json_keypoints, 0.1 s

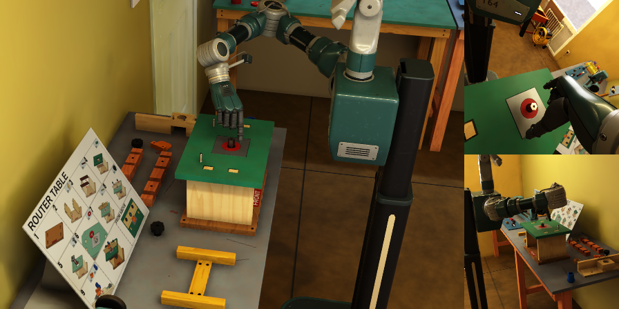R 385 0 252, 0 1 -100, -57 82 1, 70, tips 15 -11 123, 15 105 124, 6 44 75, -10 40 66, -22 39 60. Base. Camera 169 1534 1172, 11 -83 -55, -99 -16 3
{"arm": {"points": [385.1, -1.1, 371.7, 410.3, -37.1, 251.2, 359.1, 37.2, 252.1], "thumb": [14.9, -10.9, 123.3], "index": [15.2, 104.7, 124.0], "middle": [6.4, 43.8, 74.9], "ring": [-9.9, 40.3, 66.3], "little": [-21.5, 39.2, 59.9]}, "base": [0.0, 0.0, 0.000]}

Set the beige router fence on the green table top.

{"arm": {"points": [400.3, -26.1, 375.3, 421.1, -60.5, 255.1, 380.9, 10.4, 255.5], "thumb": [14.9, -4.5, 124.8], "index": [15.1, 101.0, 125.6], "middle": [6.4, 43.8, 74.1], "ring": [-10.2, 40.4, 66.3], "little": [-21.3, 39.2, 60.0]}, "base": [0.0, -0.1, 0.000]}
